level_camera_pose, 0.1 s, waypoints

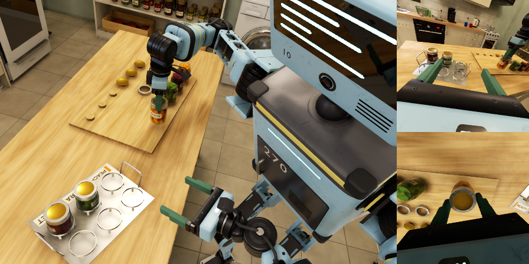R -36 647 788, 2 100 0, 1 0 -100, 59. L 46 590 375, -83 18 52, 53 -1 85, 92. Base. Camera 786, 11 70 71, 99 -16 0
R491662447502600500501500400059 L511647344417518552553499585092 B500500500

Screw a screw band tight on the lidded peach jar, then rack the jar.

R490660441501600500529499404049 L511647344417517553553500585092
